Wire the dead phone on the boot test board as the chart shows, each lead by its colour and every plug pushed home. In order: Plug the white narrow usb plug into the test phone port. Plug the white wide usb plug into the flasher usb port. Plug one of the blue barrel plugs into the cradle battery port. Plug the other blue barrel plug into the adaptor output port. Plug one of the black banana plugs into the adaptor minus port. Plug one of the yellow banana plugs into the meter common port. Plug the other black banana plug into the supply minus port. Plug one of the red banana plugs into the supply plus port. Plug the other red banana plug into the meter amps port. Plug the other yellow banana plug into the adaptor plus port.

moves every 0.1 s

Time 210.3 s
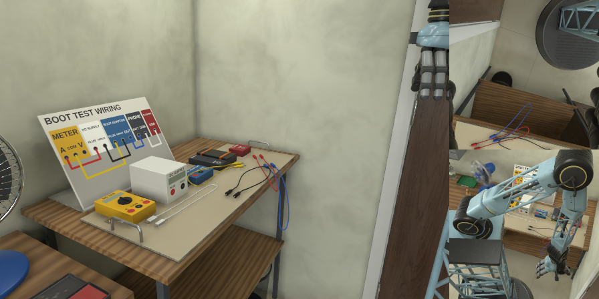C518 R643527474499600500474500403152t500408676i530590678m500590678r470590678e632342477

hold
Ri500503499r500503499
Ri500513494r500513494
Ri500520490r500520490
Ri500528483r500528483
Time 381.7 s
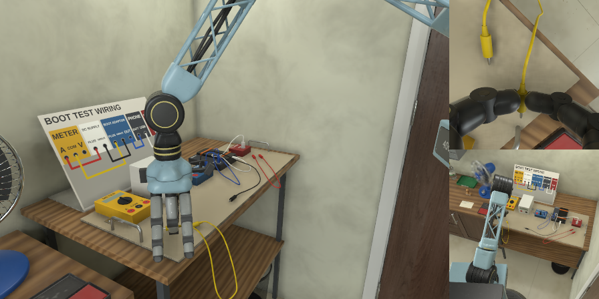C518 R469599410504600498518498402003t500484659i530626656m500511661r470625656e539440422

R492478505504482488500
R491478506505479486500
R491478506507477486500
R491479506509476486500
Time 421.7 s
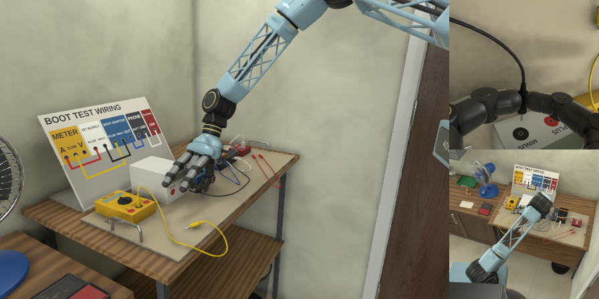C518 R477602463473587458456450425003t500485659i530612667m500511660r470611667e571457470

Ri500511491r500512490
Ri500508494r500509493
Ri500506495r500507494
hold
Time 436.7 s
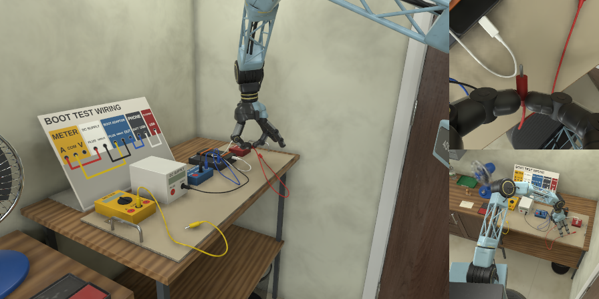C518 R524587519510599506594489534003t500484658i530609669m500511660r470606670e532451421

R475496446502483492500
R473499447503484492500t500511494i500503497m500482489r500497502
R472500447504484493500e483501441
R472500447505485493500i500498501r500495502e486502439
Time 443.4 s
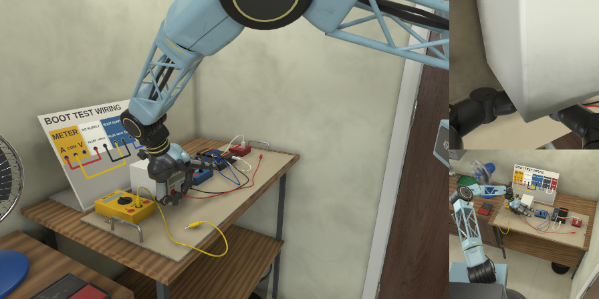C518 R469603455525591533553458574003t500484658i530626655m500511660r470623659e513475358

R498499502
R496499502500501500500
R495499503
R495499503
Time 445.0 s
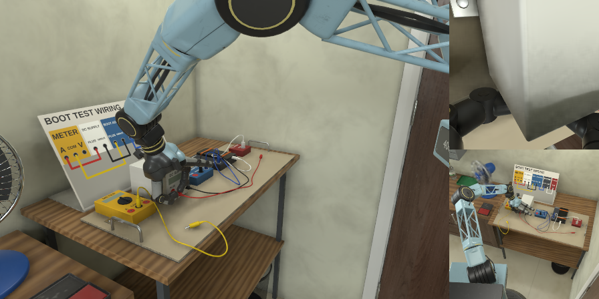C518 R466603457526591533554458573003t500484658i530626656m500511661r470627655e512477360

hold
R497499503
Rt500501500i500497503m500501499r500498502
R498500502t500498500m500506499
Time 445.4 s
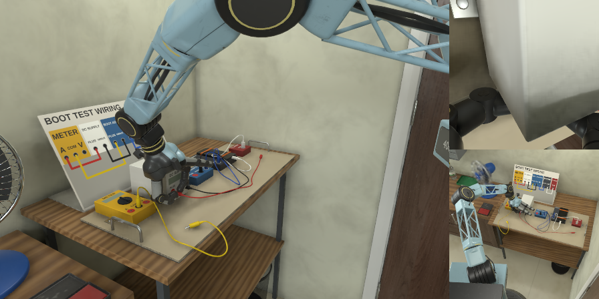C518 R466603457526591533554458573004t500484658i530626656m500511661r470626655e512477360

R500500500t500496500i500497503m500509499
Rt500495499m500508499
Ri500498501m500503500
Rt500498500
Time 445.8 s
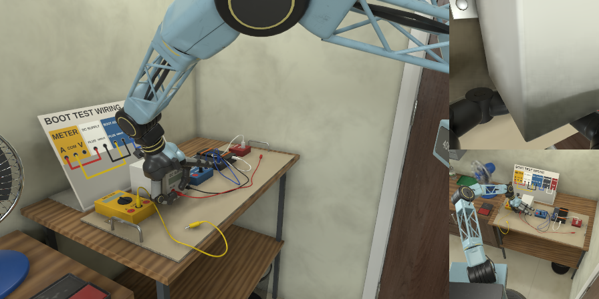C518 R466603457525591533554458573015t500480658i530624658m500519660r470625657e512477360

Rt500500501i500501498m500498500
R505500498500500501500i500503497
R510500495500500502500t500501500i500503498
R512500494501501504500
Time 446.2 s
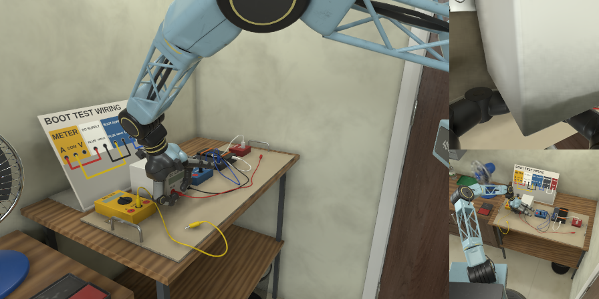C518 R468604456524591533555459573015t500480658i530625657m500518660r470625657e513475359

R510499495502501504500
R507500497501500503500
R502500498500500501500
hold
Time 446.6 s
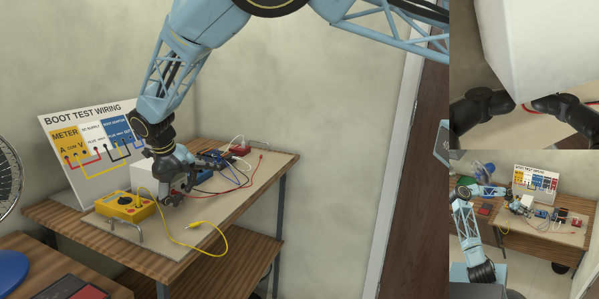C518 R471603455520592534557460572014t500480658i530625657m500517659r470625657e514471356

hold
Rt500501500
Rt500504500m500496501
Rt500505500
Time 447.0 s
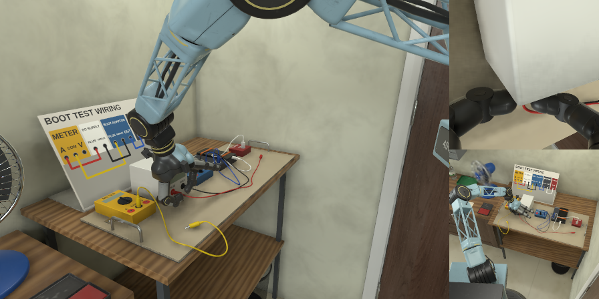C518 R471603455521592534557460572013t500481658i530625657m500517660r470625657e514472356

Rm500495500
Rt500504500m500495500
Rt500504500m500495500
Rt500504500m500495500
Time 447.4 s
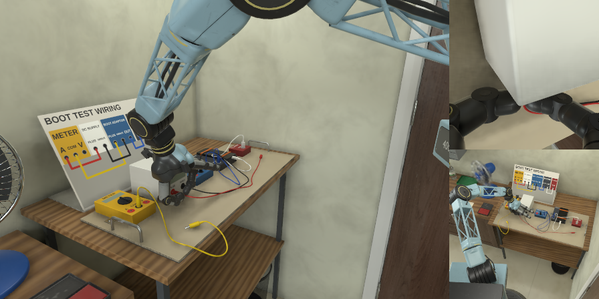C518 R471603455521592534557460572001t500486658i530625657m500510660r470625657e514472356

Rt500504500m500496500
Rt500501499m500497498
Rt500503498i500498502m500494497r500496503
Ri500497503r500495504
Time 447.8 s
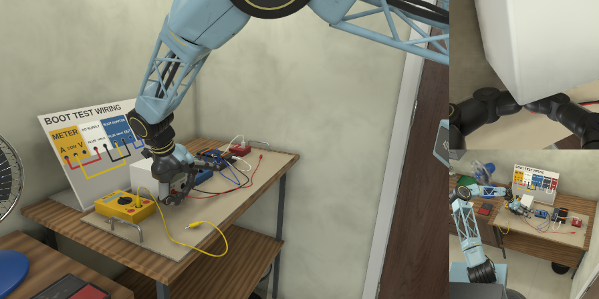C518 R471603454521592534557460572000t500487658i530624657m500508660r470623659e514472356

Ri500496503r500494505
hold
Ri500498502r500497503
Ri500496503r500498502
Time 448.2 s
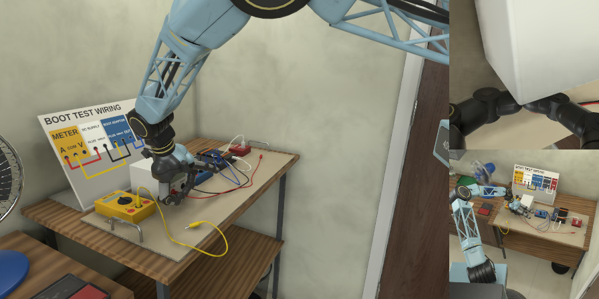C518 R471603454521592534557460572000t500487658i530621660m500508660r470618662e514471356

R499500501
R498500502i500498502r500499500
R497500503i500499501r500501499
R496500503r500499500
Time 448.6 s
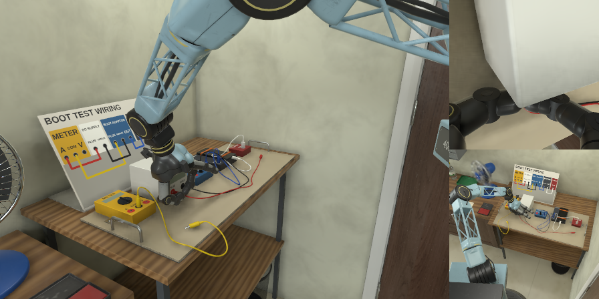C518 R470603455521592534557460572000t500487658i530617663m500508660r470617663e514472356

R495500503i500501499
R495500504i500501499
R494499504
R494499505i500499501
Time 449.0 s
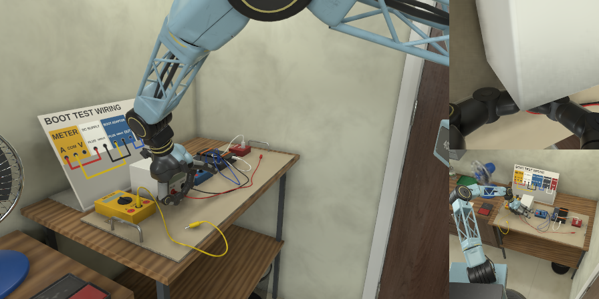C518 R470603455521592534557460572000t500487658i530618663m500508660r470616664e514472357

R494499505
R493499505
Ri500501499
hold
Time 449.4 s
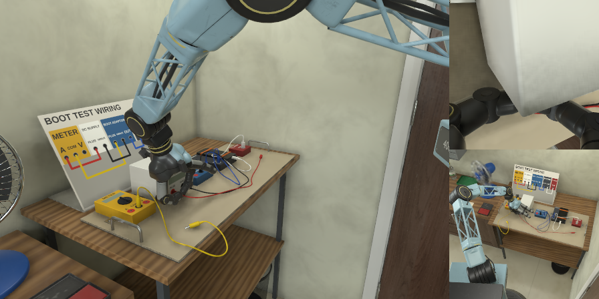C518 R469603455521592534556460572000t500487658i530617663m500508660r470616664e514473357

hold
R498500502i500499500
R500500501t500501499i500499501m500498499
R500500500t500499500m500501500
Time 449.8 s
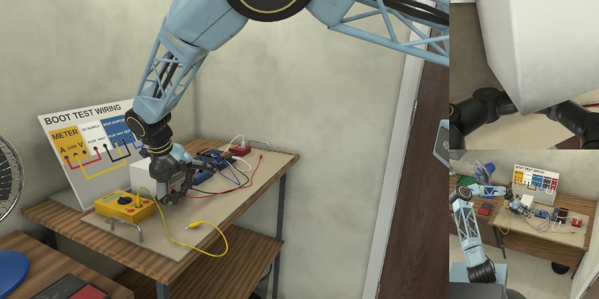C518 R469603455521592534557460572000t500486658i530617663m500508660r470616664e514472357

hold
Rt500499500
R501498501t500498500m500502500
R508488500499502501500t500497500m500503500
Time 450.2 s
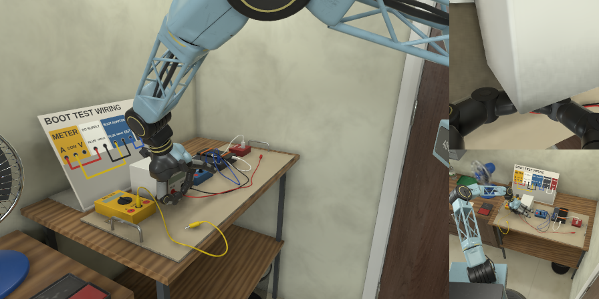C518 R469603455521592534557460572000t500485658i530617663m500509660r470616664e514472357

R517477501498503502500t500493500i500502498m500507500r500502499
R529472510497505502500t500490499i500505496m500510500r500505496e511467507
R539474521495507503500t500492499i500506495m500510500r500507495e511465519
R543480531494510504500t500496499i500505496r500506495e511467532
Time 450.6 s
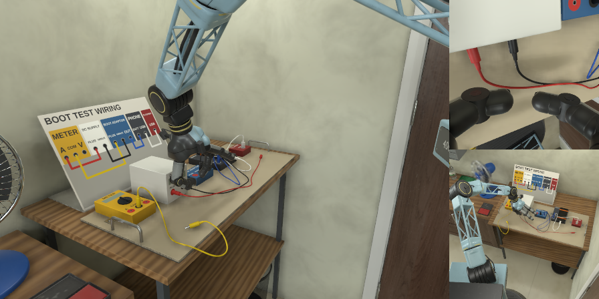C518 R483591461519594527565467568021t500476658i530622659m500520660r470622659e518459360

R544484538494512504500i500503497r500504497
R541490544494515504500t500501500r500501499
R538496548495517504500r500503497
R536500550496518505500i500503497r500502498
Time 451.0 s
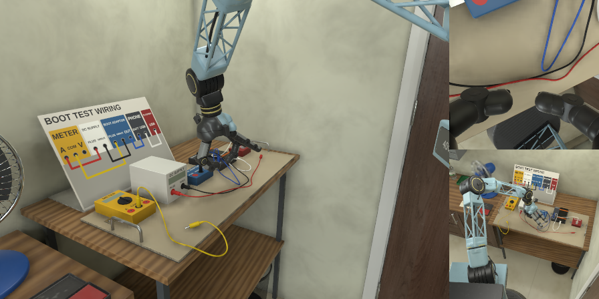C518 R500588480517597516581477553022t500476658i530621660m500522660r470623659e522450380

R535500551496518505500i500504496r500502498
R534500551497518505500r500503497
R534501551497519506500i500505496
R534502551497519506500
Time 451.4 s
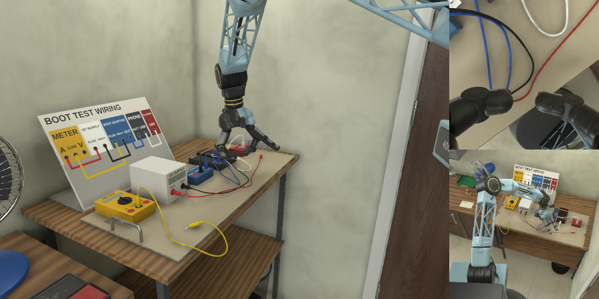C518 R515588502512599506595486529022t500476658i530623658m500522660r470622659e526450404

R533503553498518506500i500503497e511510549
R529508553499517505500e510516547
R525511553500516504500e511520547
R523513553500515503500e512524546
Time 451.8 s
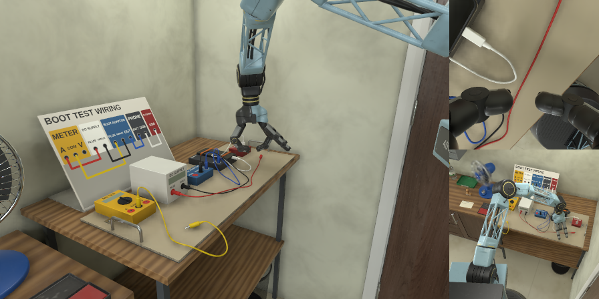C518 R528592526507600502600493504022t500476658i530625657m500522660r470622659e531457425

R521515552501515503500e512526543
R518515547501513503500e512526539
R515515541501511503500
R512516534501508502500
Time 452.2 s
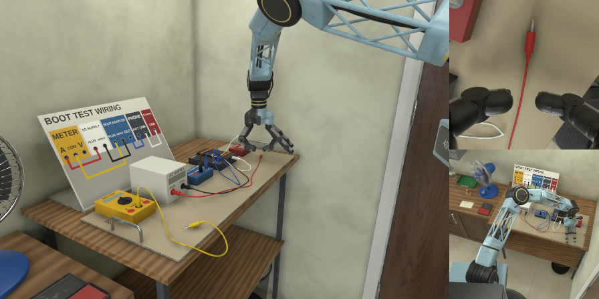C518 R535599545504600501599496485022t500476658i530625656m500522660r470622659e536469443

R508516528501506501500
R505514521501504501500
R504512515501502501500
R503507508501501501500
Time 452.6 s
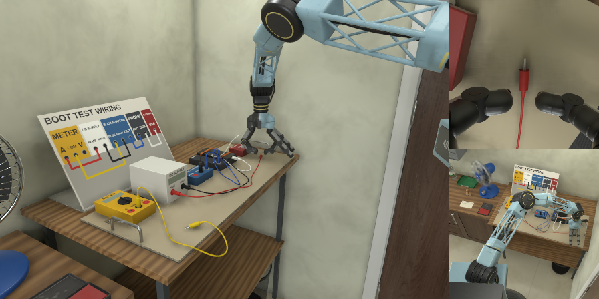C518 R538605554503600501598497479022t500476658i530625656m500522660r470622659e540477452

hold
hold
hold
R500504500
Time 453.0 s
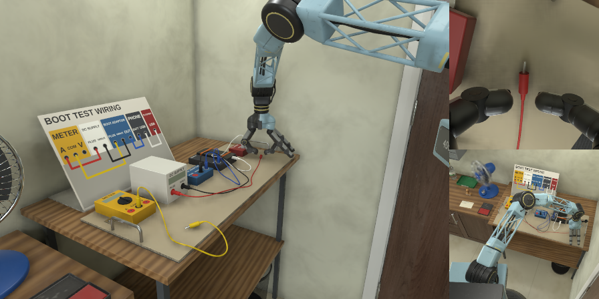C518 R538605554502600501598498479022t500476658i530625656m500522660r470622659e540477452

R500507500500499500500
R500508500
R500508500500499500500
R500506500
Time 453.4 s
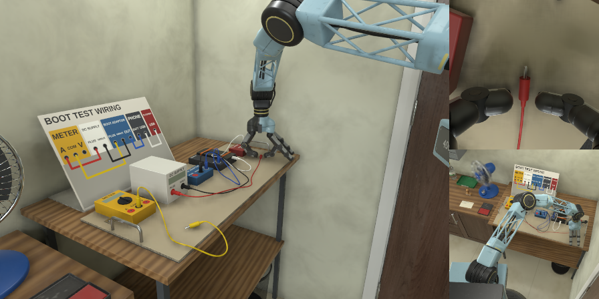C518 R538609554503600501598498481022t500476658i530625656m500522660r470622659e540479453

R500503500
hold
hold
R500500500t500502500m500498500r500503497
Rt500505500m500495500
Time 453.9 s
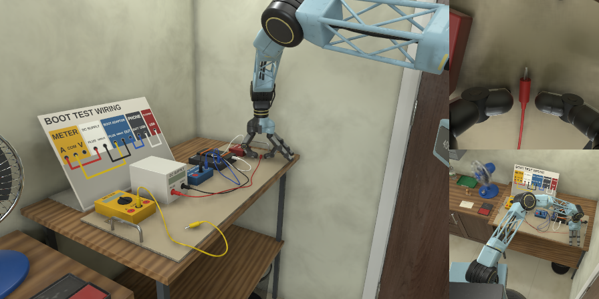C518 R538610554503600501598498481021t500477658i530625656m500521660r470622660e540480453

hold
Rt500504500m500495500r500503497
Rt500503500m500495500
Rt500503500m500495500
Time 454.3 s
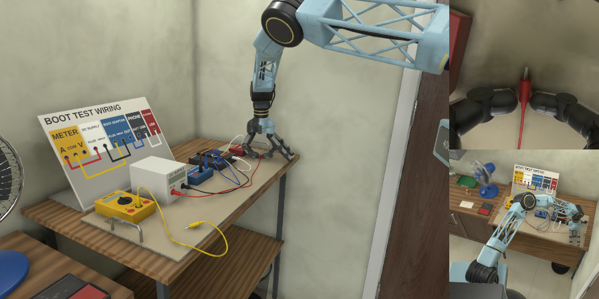C518 R538610554503600501598498481011t500481658i530625656m500516660r470621660e540480453

Rt500504500m500495500
Rt500504500m500495500
Rt500504500m500501500
Rt500500499i500499501m500498499
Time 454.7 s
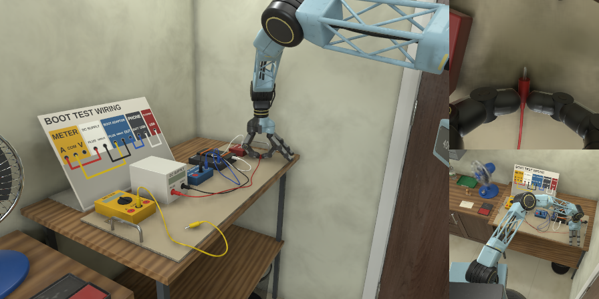C518 R538609554502600501598498481005t500485659i530625656m500513661r470621660e540480453

Rt500502498i500495504m500494497r500501499
Rt500501498i500493506r500499501
Rt500502498i500493506r500498502
Ri500493506r500498501
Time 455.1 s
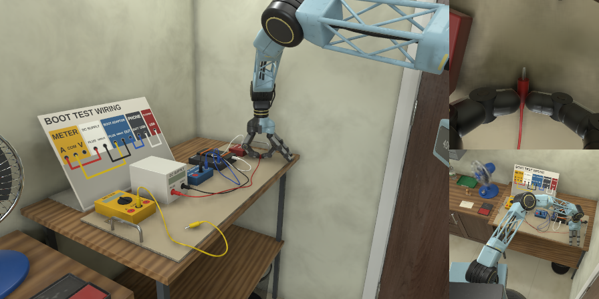C518 R538609554502600501598498481004t500484658i530618662m500511660r470619662e540480453

R501500499t500504498i500492506m500494497r500498502
R507497498500503500500m500493497r500497502
R513494496500505500500i500495504m500493496r500493505
R519493494501508500500t500505498i500494504m500492496
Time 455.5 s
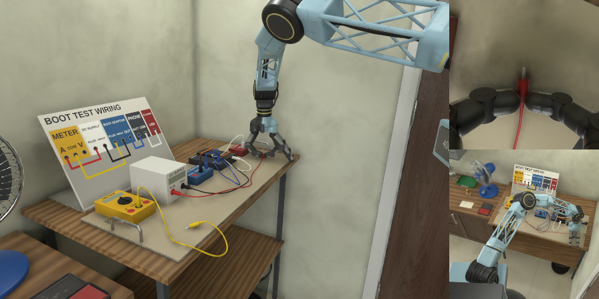C518 R542608553502600501597498476004t500484658i530612668m500511660r470613666e541478453

R523495493500510500500t500506497m500491495r500492505
R523498493500510500500i500498501m500490495r500492505e501494499
R522501494500509500500i500496502r500492505e500497498
R519503494500507500500i500495503r500492505
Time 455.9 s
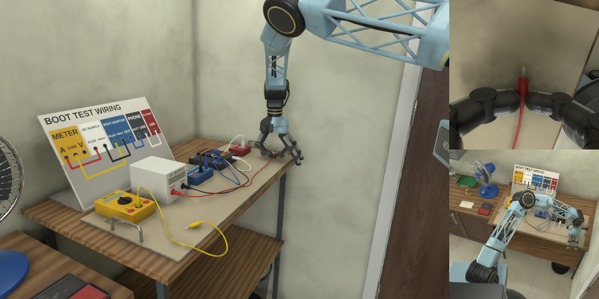C518 R551608550502600501592499462004t500484658i530606671m500511660r470604672e541474452

R516504495500506499500
R513504496499504499500i500495503m500490494r500496502
R509504497499503499500
R505503499500502500500
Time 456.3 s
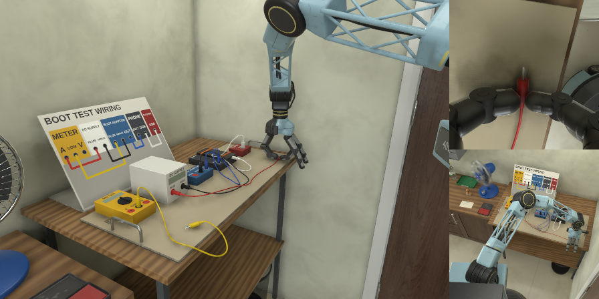C518 R556609548503600501590497456004t500484658i530601674m500511660r470599675e542474452

R502501499r500498501
hold
R500500500
Rt500505498m500492496
Rt500502499m500497498
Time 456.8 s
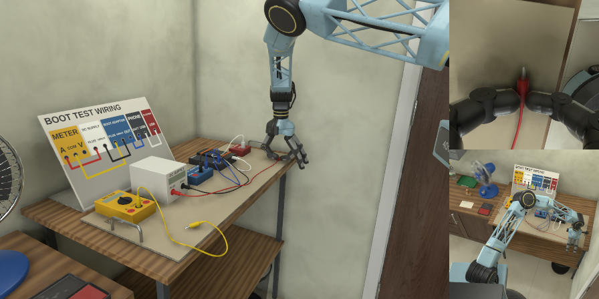C518 R556609548503600501590498456004t500484658i530600674m500511660r470598676e542474453

Rt500499500m500501500r500501500
hold
Rt500498500m500501500
Rt500498500m500502500
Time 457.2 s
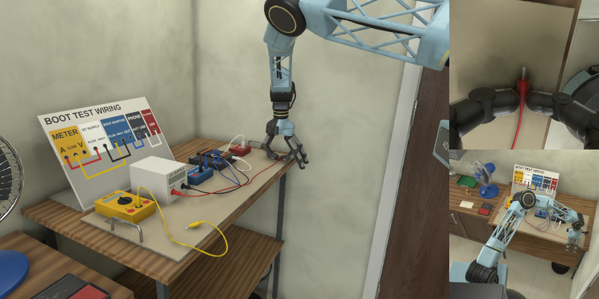C518 R556609548503600501590498456006t500483658i530600674m500512660r470599675e542474453

Rt500496500m500504500
Rt500494500i500508495m500508500r500508495
Rt500494500i500514491m500508500r500512493
Rt500496500i500519487r500514491
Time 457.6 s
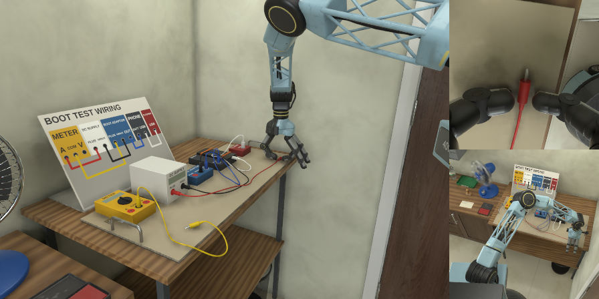C518 R556609548503600501590498456019t500477658i530609669m500520660r470607670e542474453

Ri500515489r500513491
Ri500511491r500510492
Rr500510491
Ri500504497r500508493
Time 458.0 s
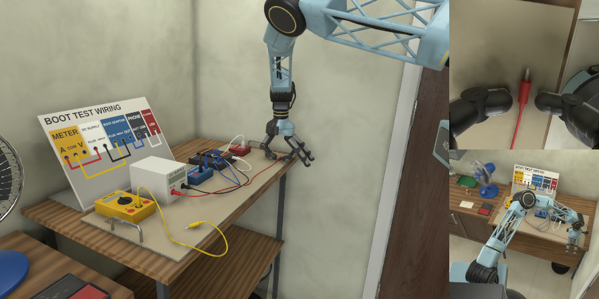C518 R556609548503600501590498456022t500476658i530622659m500521660r470618662e542474453

R500499499500499500500i500502498r500506495
R499491497500491500500i500501499
R497483494500482500500
R497482492499475500500
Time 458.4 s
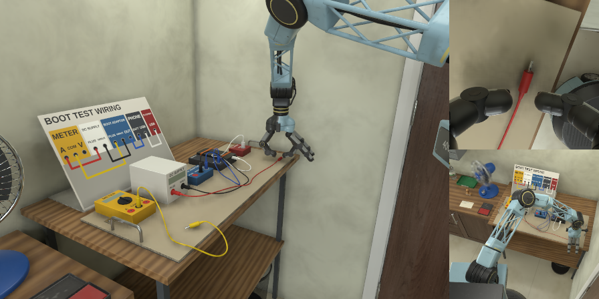C518 R556605547503600501596498474022t500476658i530624657m500521660r470624657e543469451

R497488490499470500500
R496492490499466500500
R496493489499464500500e507482498
R497495490499464500500e508484500
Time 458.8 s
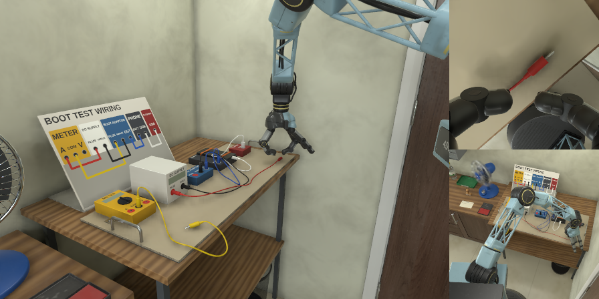C518 R554601542502600502597498526022t500476658i530624657m500521660r470624657e546460450

R497496491498464500500e510484501
R499497493499463500500
R500497496499463500500
R502497497499464500500
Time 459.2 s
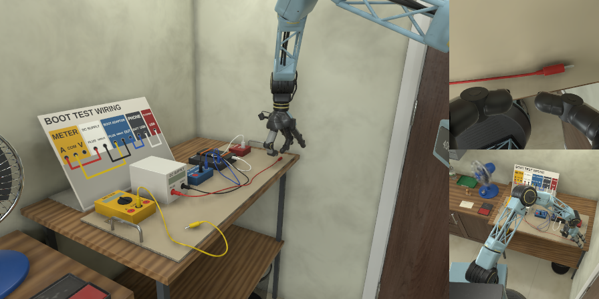C518 R553600540501600501568498574022t500476658i530624657m500521660r470624657e551453452

R502498498500464500500
R502498498500464500500
R501498499500464500500
R502499499499464500500
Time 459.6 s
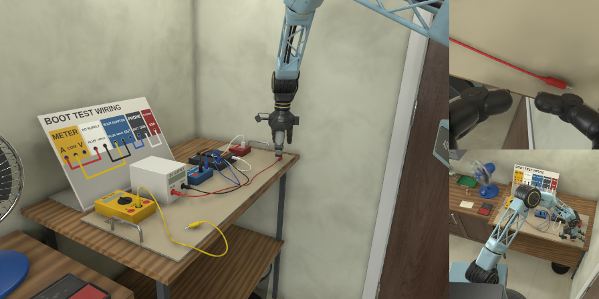C518 R554599539500600502525498597022t500476658i530624657m500521660r470624657e559448455

R503499500499463499500
R502501503500463499500e514496509
R501502506500464500500
R502504509500465500500
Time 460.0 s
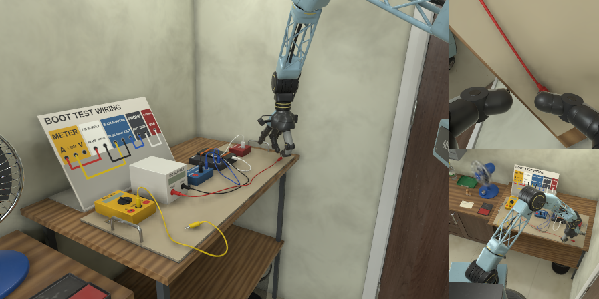C518 R555600541500600502462498593022t500476658i530624657m500521660r470624657e566446459

R502505511500466500500
R501506510500469499500
R500506510500473499500
R501507509500477500500
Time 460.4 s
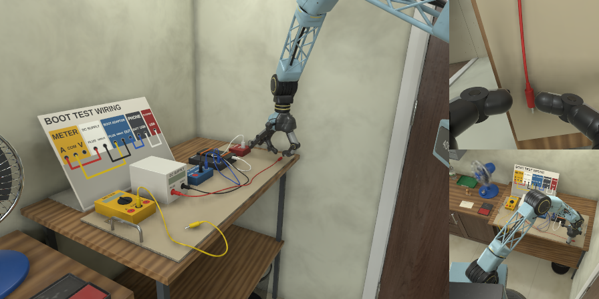C518 R555602545500600502425498566022t500476658i530624657m500521660r470624657e572448465

R501507508500480501500
R500507506501484500500
R500505505501488500500
R499503503
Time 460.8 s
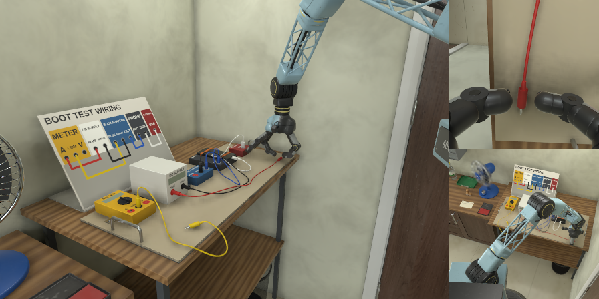C518 R555605548499600503412498548022t500476658i530624657m500521660r470624657e576450469

R501500501500498500500
hold
hold
R501505502500503501500
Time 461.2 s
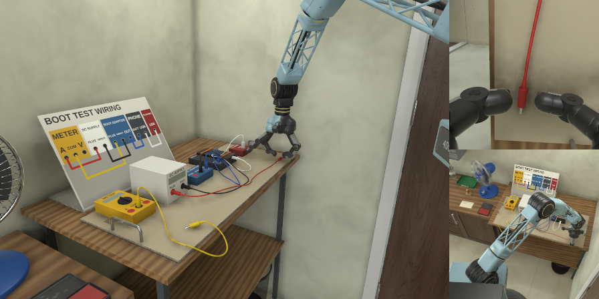C518 R555605548499600503412498547022t500476658i530624657m500521660r470624657e577450470

R501509503500505501500
R501510502500504500500
R500509500
R500507500
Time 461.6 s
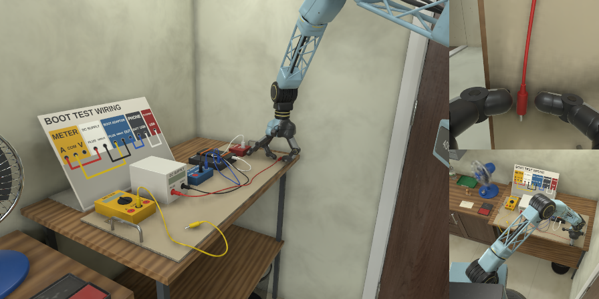C518 R555609549499600502414498552022t500476658i530624657m500521660r470624657e576454471

R501504500
hold
hold
R501500501t500503500m500496500
R501499501t500505500m500495500
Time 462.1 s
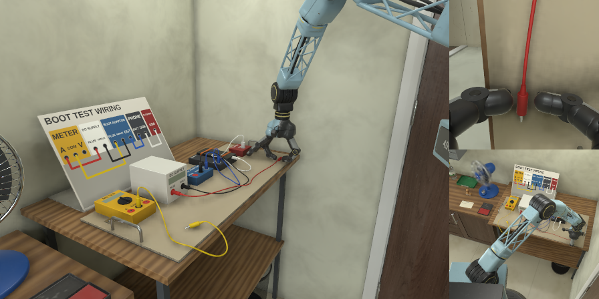C518 R556610549499600503415498552019t500477658i530624657m500520660r470624657e576454472

Rm500495500
R500499500t500504500m500495500
Rt500503500m500495500
Rt500503500m500495500
